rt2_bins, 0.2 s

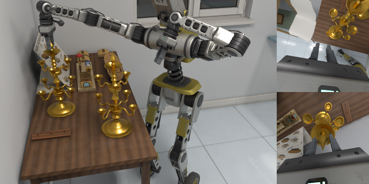R 481 -502 1196, 0 0 -100, 84 55 0, 41. L 338 97 1207, 44 -19 -88, -63 -77 -15, 24. Base. Camera 1382 758 1743, -70 -52 -50, -59 81 -1

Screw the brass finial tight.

0 128 128 128 129 127 90 195 128 128 128 128 128 128 200 128 128 128
